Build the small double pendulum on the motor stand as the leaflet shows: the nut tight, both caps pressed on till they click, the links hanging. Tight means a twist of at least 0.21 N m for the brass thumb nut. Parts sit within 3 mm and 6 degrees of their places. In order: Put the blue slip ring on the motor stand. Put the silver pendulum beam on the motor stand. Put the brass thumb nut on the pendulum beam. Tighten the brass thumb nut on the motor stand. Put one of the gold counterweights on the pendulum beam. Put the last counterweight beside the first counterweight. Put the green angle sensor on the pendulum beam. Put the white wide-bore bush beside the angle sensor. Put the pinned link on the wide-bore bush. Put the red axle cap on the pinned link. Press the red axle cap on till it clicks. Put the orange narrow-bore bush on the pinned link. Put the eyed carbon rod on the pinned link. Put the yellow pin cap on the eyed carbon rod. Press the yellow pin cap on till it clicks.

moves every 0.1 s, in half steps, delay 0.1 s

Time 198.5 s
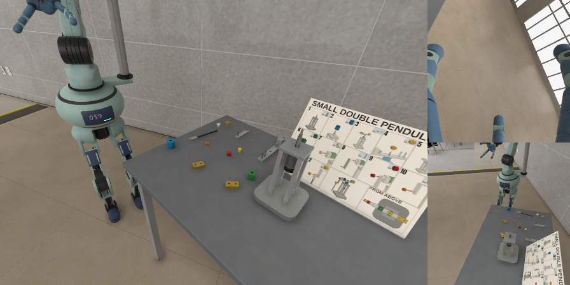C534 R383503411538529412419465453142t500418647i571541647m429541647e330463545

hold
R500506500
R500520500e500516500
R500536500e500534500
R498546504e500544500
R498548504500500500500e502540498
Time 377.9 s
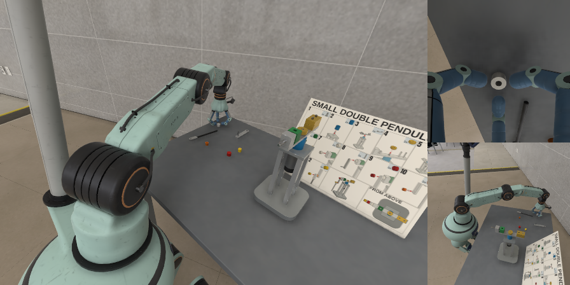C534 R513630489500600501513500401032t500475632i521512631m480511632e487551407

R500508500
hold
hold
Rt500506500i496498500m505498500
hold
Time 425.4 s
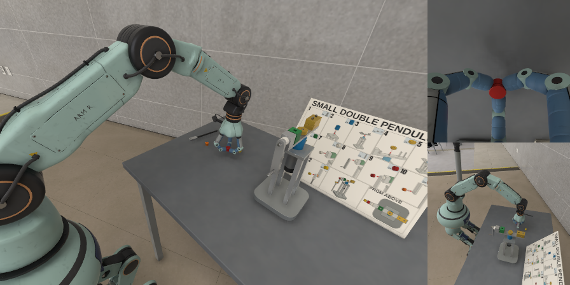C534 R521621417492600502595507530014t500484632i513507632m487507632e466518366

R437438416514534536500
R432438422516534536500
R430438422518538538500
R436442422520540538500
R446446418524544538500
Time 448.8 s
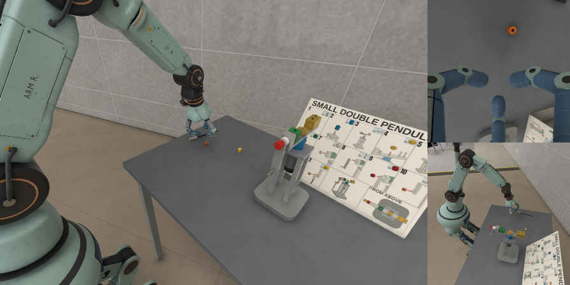C534 R496604425521595523592473528030t500477633i520512632m480512632e440491354

R504546566498458488500
R506540542498468492500
R504530526500478494500
R502514510
hold
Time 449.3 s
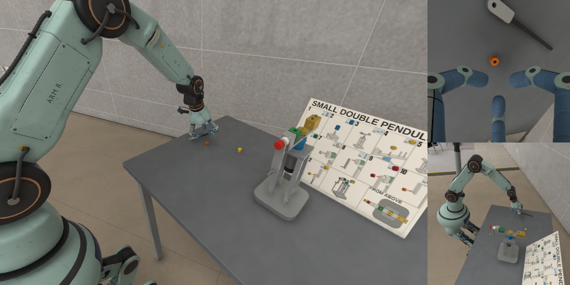C534 R497614439521593529576466555030t500477633i520512632m480512632e445500365

R502500498500500500500
hold
R502504502496500502500t500499499i501500500
R506514508490502506500
R512526512482502514500t500499500
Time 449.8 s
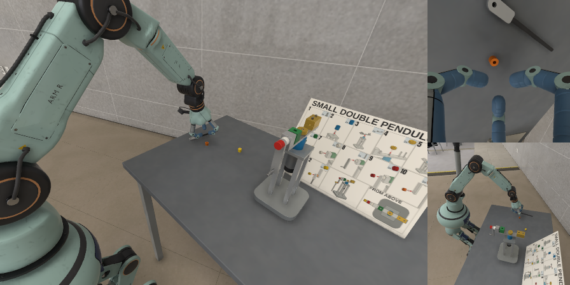C534 R497615440520594527576468556031t500477633i520512632m480512632e445501366

R514536516472500522500
R512544516468500524500
R508550510472500522500
R502550504480500516500
R500548500
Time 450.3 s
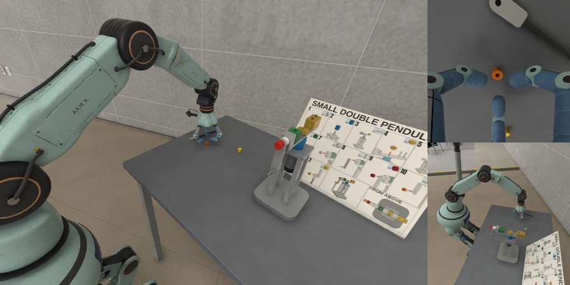C534 R499626442502600502580497560031t500476633i521512632m480512632e454518378

R498538500
R500518500500500500500
hold
hold
hold
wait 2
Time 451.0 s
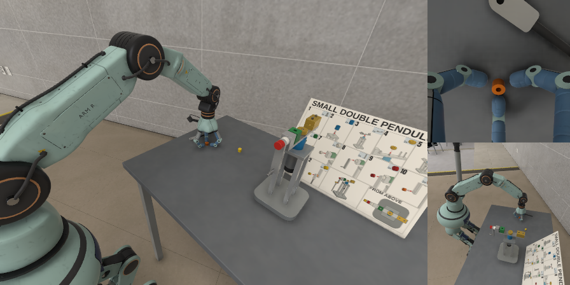C534 R499632442500600500580500560031t500476633i521512632m480512632e456525381

R500500502
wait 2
Rt500504500i497499500m503498500
Rt500505500i496498500m504498500
Rt500505500i496498500m504498500
Rt500504500i496498500m504498500
Rt500503500i496498500m504498500
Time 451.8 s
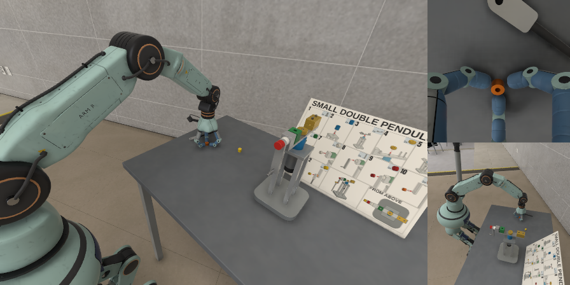C534 R499633442500600500580500560023t500481633i517510632m483510632e456525381

Rt500503500i496498500m504498500
Rt500504500i496497500m504498500
Rt500504500i496497500m504497500
Rt500504500i496497500m504497500
Rt500501498i497499498m502498498
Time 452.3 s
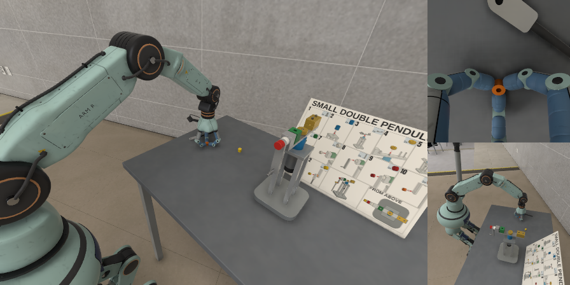C534 R499632442500600500580500560013t500485633i513507633m488507633e456525381

Rt500503496i494497495m506497495
Rt500506494i491495492m509495492
R500498500t500506496i492495494m508496494
R500482500
R498460498
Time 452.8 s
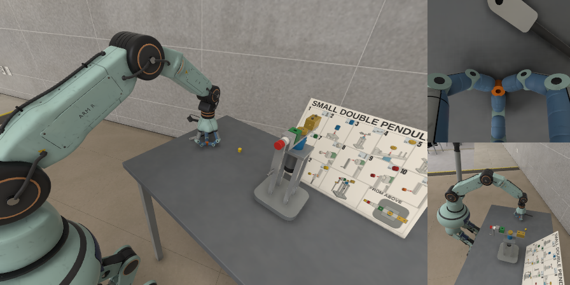C534 R499632442500600500580500560011t500486631i511507631m489506631e456525381

R490454476500518514500
R478458446498540532500i493495495
R470462430498556546500
R462464428500564552500
R460462430500568558500
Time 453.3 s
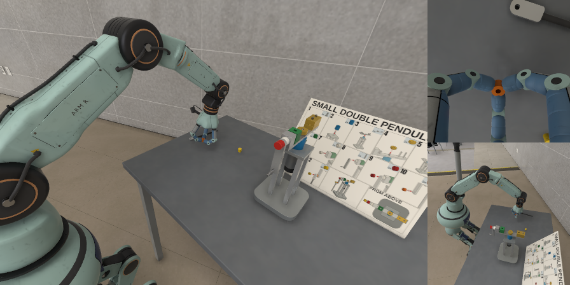C534 R493621431476597503592522532011t500486631i511507631m489506631e458517374

R464460434502566558500
R470460432504564558500
R474460426508562558500
R482464422512560554500
R486468420514560550500
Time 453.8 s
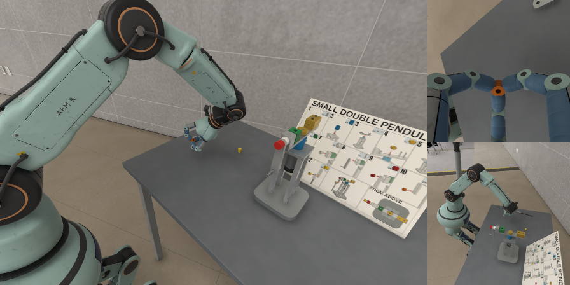C534 R484609413440573533572567482011t500486631i511507631m489506631e463509358

R490472420516558544500
R494476416518560538500
R504476422518562532500
R512476430518562528500
R524476436518562524500
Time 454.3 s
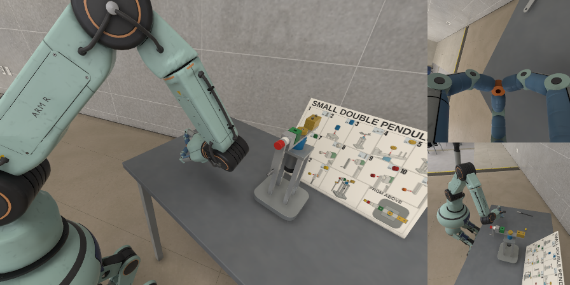C534 R483601392451543576527590466011t500486631i511507631m489506631e466502340

R538476440518562522500
R548476440518560518500
R558478440518558514500
R564478438516556512500
R568478434516554510500
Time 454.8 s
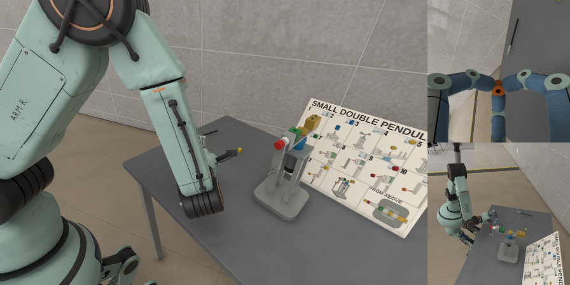C534 R497594376497523597493597477011t500486631i511507631m489506631e467499326

R572480430518554508500
R572482426518552508500
R570482422516548506500
R566482418516546504500
R561482412516546502500
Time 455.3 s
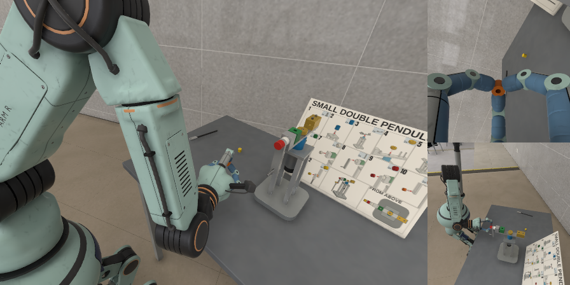C534 R518588356542509590479598500011t500486631i511507631m489506631e468499316

R557484410516546500500
R550486424514540500500
R544490446510530500500
R536494480506518498500
R530498510502508498500t500504498m509497494
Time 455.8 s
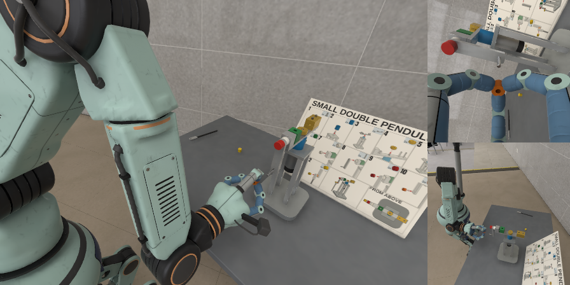C534 R533584336570500571482597518011t500486631i511507631m489506631e469501310

R520500518
hold
R500500502
hold
hold
R502500502
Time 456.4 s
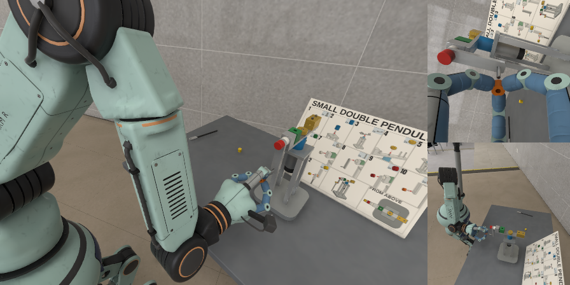C534 R536583338571499570483597519011t500486632i512506631m489506631e470501312

R506500506500502502500
R508500508
R508500506
R506498504
R506500504
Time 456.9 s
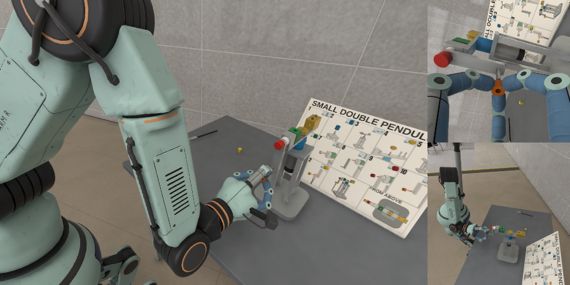C534 R538584339572500570482597519011t500486632i512506631m489506631e470501313

R504500504
hold
hold
Ri493495495m508496495
R500500502
R502500502
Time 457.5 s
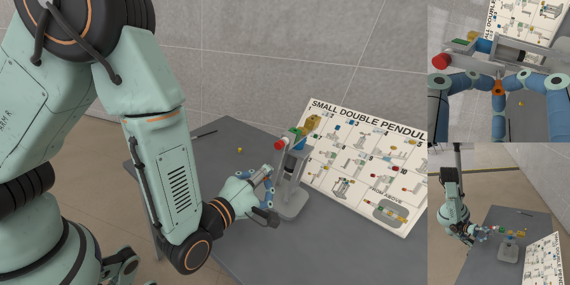C534 R539583340572500569482597519011t500486632i512506631m489506631e470501314

R504500504
R504500504
R504500504
R504500502
hold
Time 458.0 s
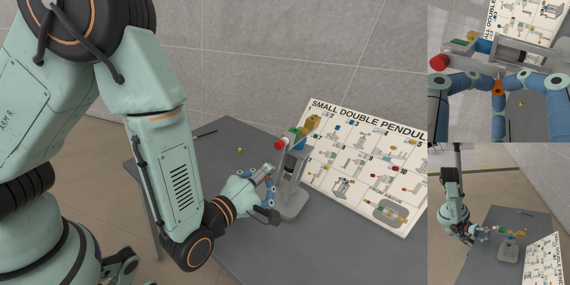C534 R540583341572500570482597519011t500486632i512506631m489506631e470501314

hold
R500500500
R502500502
R504500504
R506500506
R506500506
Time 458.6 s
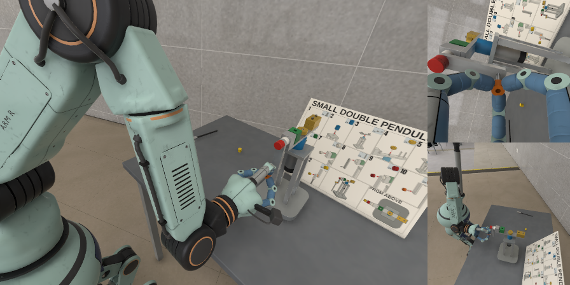C534 R540583342572500570482597519011t500486632i512506631m489506631e471502315

R506500506
R506500506
R506500506
R506500506
R506500504
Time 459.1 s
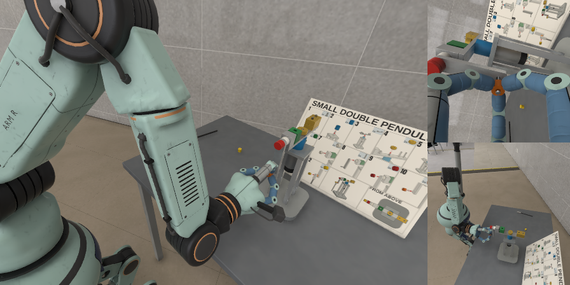C534 R542583343572500570482597519011t500486632i512506631m489506631e471502316

R506500504
R504500504
R504500506
R506500506
R506500506
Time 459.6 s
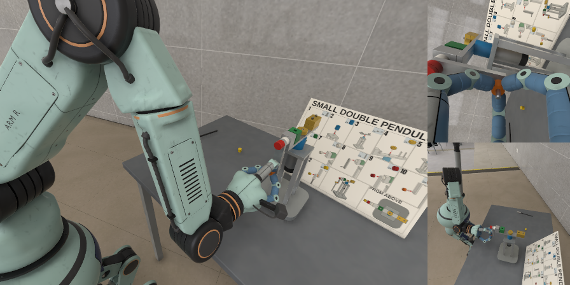C534 R543583345572500570482597519011t500486632i512506631m489506631e471502317

R506500506
R506500504
hold
R500500502
hold
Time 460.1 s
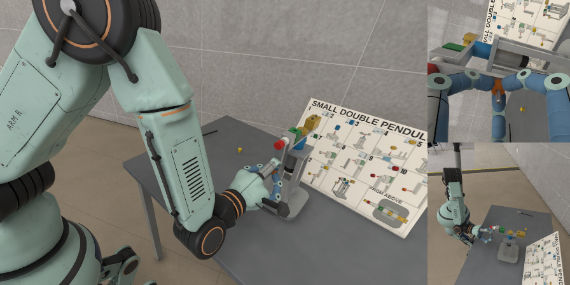C534 R545583346572500569482597519011t500486632i512506631m489506631e471502317

hold
Ri494497496m506496496
Rt500502499i497498498m503498498
Rt500499500i501500500m499500500
Rt500497500i503501500m498502500
Rt500495500i504502500m496503500
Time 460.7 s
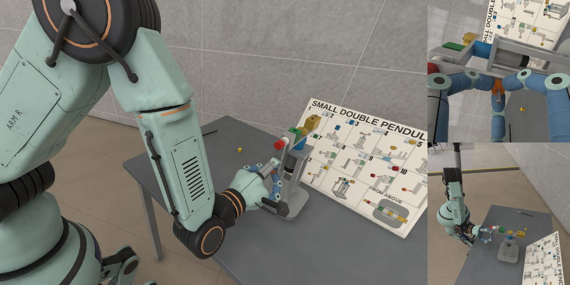C534 R545583346572500569482597519012t500485632i512507632m488506632e471502318

hold
Rt500498500
Ri502501500m498501500
R500500498
R490500488i501501501m499501501
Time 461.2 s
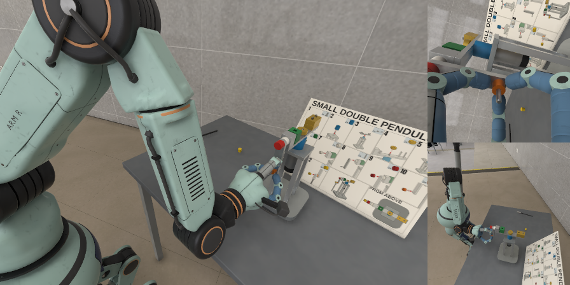C534 R545583346572500569482597519022t500481632i516509632m484509632e471502318

R474502476t500499501
R456506478494494498500
R442510490488484496500i500501500m499500500
R436516520480472494500
R434524548474462492500
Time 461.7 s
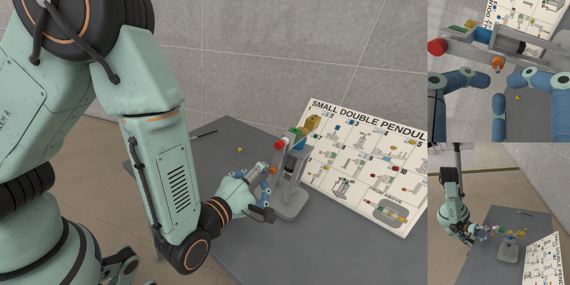C534 R534585343566503575483598511024t500480633i517510633m483510632e470501314

R432528560472456490500
R432526558472454490500
R440524548474458490500
R450520536478464488500
R460516526484472490500
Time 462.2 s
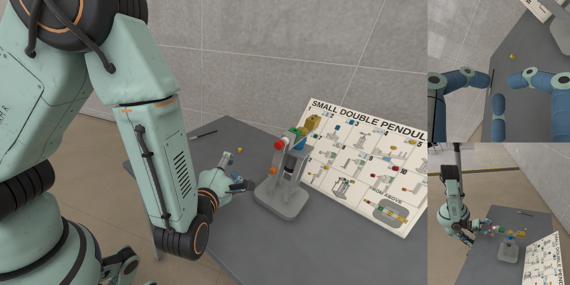C534 R516592357536518591494598483024t500480633i517510632m483510632e468499316

R470512516490480494500
R482506510494488498500
hold
R500500500498498500500
hold
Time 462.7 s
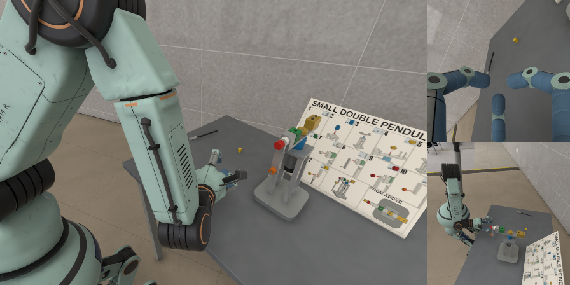C534 R510594360525523594501597476024t500480633i517510632m483510632e467498317

R500502500
R494504504498494498500
R484508508496488496500
R474512512492482494500
R468512516488476492500
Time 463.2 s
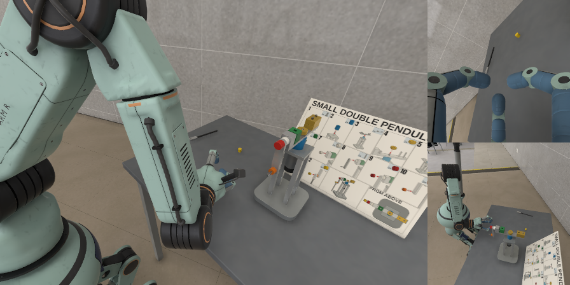C534 R507596361520525595505596473024t500480633i517510632m483510632e467499317

R462514522486470488500
R454518526486462484500
R450520526484456482500
R452520526484454482500
R456518528484454482500
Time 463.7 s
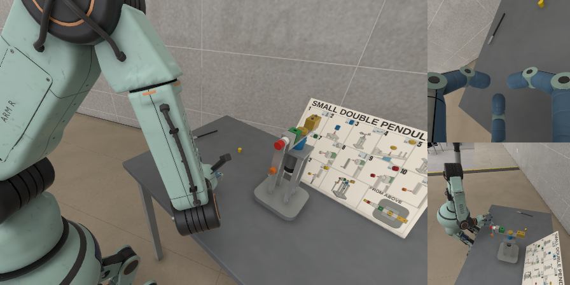C534 R495601367493537593528590466024t500480633i517510632m483510632e466498321

R458518528484452480500
R464516530486450478500
R470514532488448478500
R476512538488446478500
R480512544488448476500
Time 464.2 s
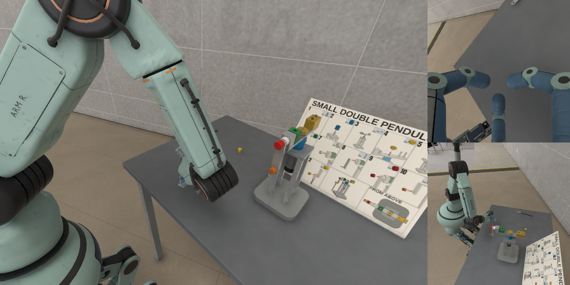C534 R484606375462553576559577476024t500480633i517510632m483510632e464497330

R484508552490448474500
R488504558492448472500
R490500566494448470500
R492496570496450472500
R492496574498452470500
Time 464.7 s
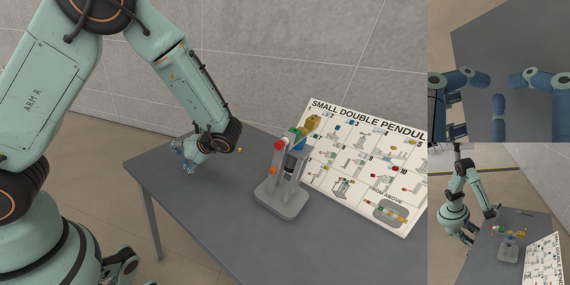C534 R479608390447570548582557507024t500480633i517510632m483510632e459497341

R492498574500450466500
R494500572502448462500
R496504572504444458500
R498508570508442458500
R500510570510438456500
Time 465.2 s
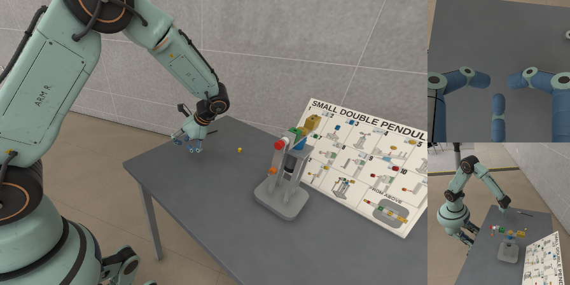C534 R478608409457587524582527550024t500480633i517510632m483510632e453497352

R502510568510434452500
R504510568512430450500
R506510568514428452500
R508512570514424452500
R506512570512422452500
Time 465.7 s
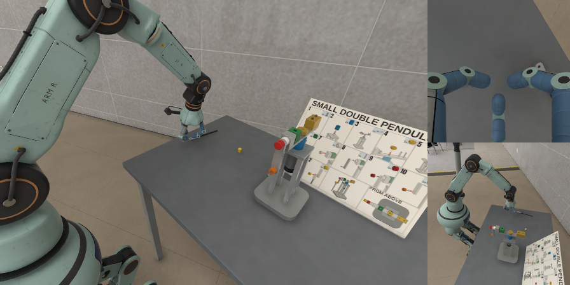C534 R480612428486598515536490593024t500480633i517510632m483510632e446499361

R504510566512424454500
R500506562510428458500
R498506556508434462500
R496506546508446468500
R494504534506458476500
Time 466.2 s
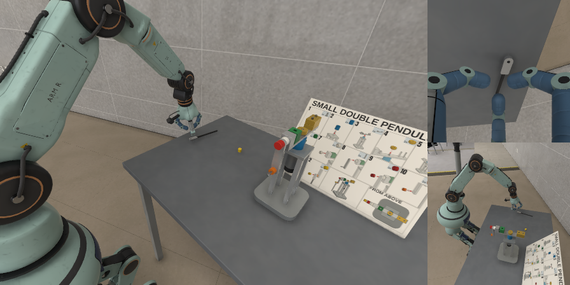C534 R480614445511596524464481591024t500480633i517510632m483510632e441501368

R494502526504466482500
R494502522504474486500
R496502512502484490500
hold
R500500500
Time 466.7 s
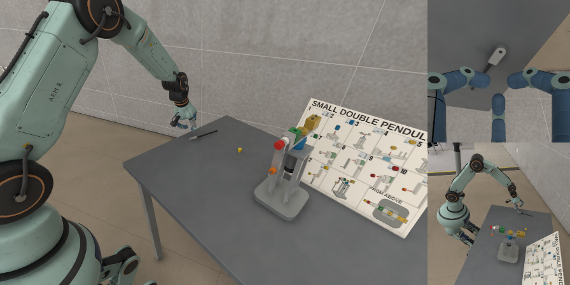C534 R479614451518593531440485579024t500480633i517510632m483510632e439501370

hold
Rt500497500i503502500m497502500
R504508506494500504500t500493500i506503500m494504500
R510520510484500508500
R514536516474502514500
R512546520468502518500
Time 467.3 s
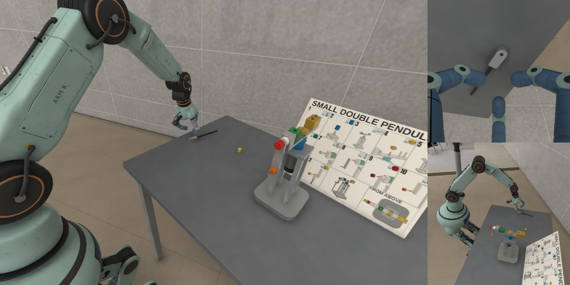C534 R480617452514596523441489580036t500474633i522513632m478513632e441504373

R506550516468500520500
R500552508472500518500
R500548502482498512500
R500542500
R500528500500500500500
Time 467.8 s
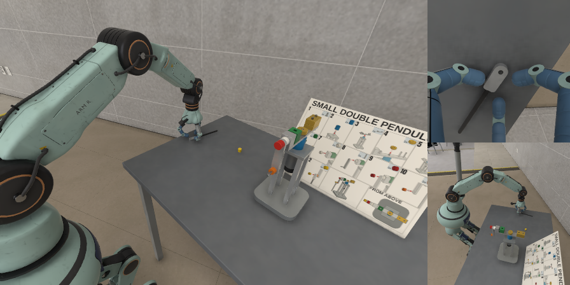C534 R481631454500600500442500581038t500473633i523513632m477514632e447524386

hold
hold
Rt500506500i496498500m504498500
hold
hold
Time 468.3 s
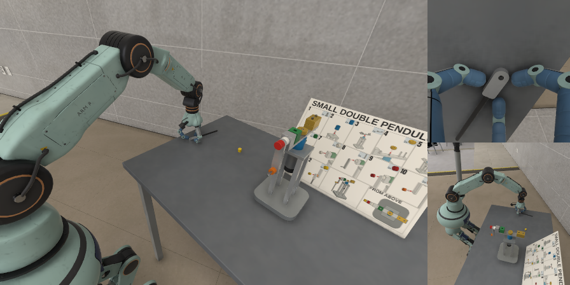C534 R481633454500600500442500581034t500476632i521512632m478513632e448526387

Rt500503500i496498500m504498500
Ri496498501m504498501
Rt500499501m504498501
Rt500499500i500499500m500499500
Rt500502498i496498497m503498497
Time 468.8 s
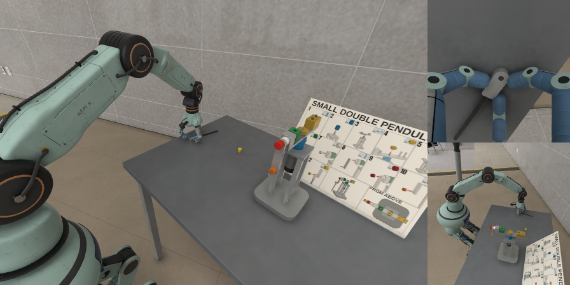C534 R481632454500600500442500581025t500479633i517510633m483510633e448526387

Rt500506496i493496495m506496495
Rt500507496i492495494m507495494
R500492500t500508497i492494495m506495496
R500470500i495493497m504495498
R498448488498508506500i498494499
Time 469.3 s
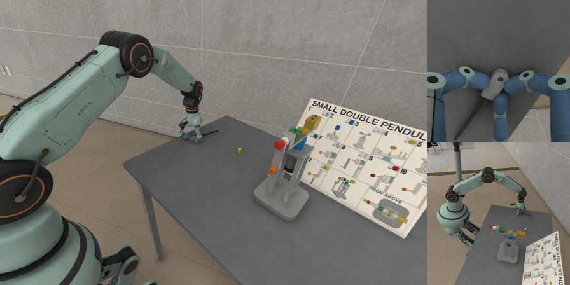C534 R481632454500600500442500581018t500480631i512509629m488510629e448526387

R494436456496524518500t500508496
R490432428494538532500
R484430416494546542500i498494497m501493497
R479428414494552548500
R474424416496552550500
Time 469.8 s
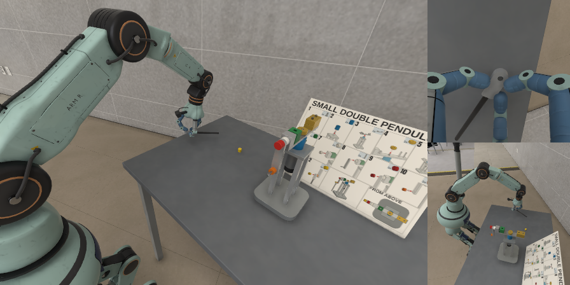C534 R477614439475597500470492595017t500480632i512509630m488509630e450514376

R476426420498548550500
R483432414500548552500i499493498m500493498
R493440406502550552500
R501450398506548550500
R507460396508548546500
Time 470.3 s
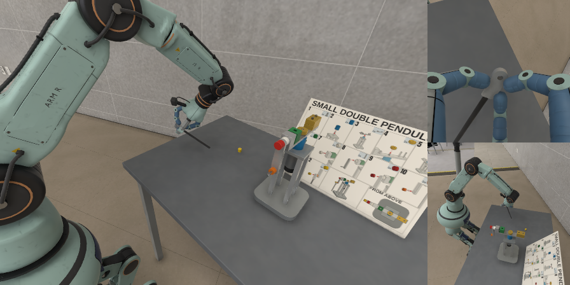C534 R472595415439576521521490597017t500480632i512508630m488509630e453501358

R511470396512548542500
R513478394514548536500
R513486394516550532500t500508495i500493498m499492498
R513488404518552526500
R517488414522556522500
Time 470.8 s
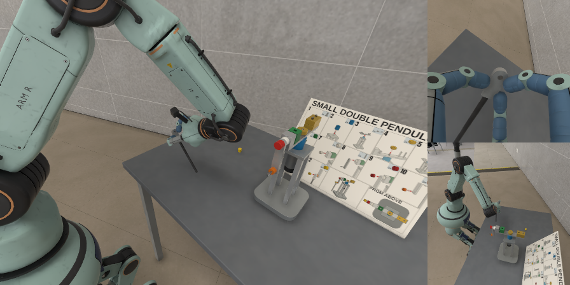C534 R475588388436548560565493575017t500479632i512508630m488509631e456495340

R524486426524556518500
R534486438524558514500
R544488448522558512500t500509494i501494498
R556490452522558510500
R566494454522556506500
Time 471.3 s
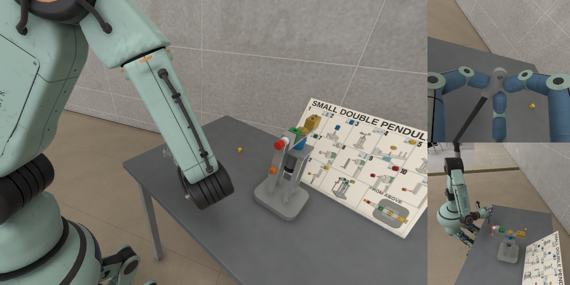C534 R486583371474524594596493528017t500479632i511508630m488509631e459493325

R574498454520556504500
R580502450518556502500
R584504447516554500500
R584508445514552500500
R582512436512552500500
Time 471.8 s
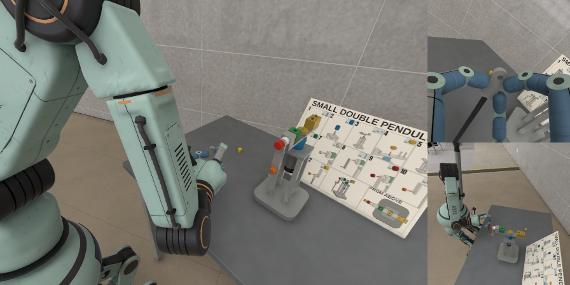C534 R509583358524506597597495476018t500479632i512508630m488509631e466497316

R578516428512552500500
R574518422512550500500i502494499
R566518428508546500500
R556518440506540500500
R544512466504528500500
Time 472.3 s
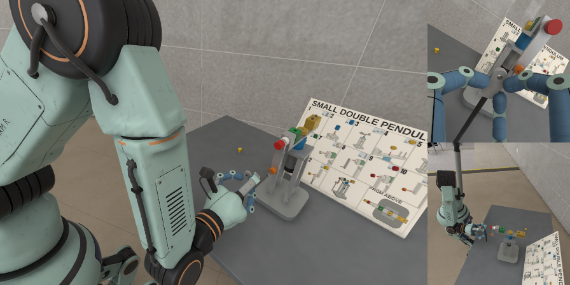C534 R530587338564498577577500436018t500479632i512508630m488509631e473504308

R538506498502516500500
R528500518
R514500516
hold
hold
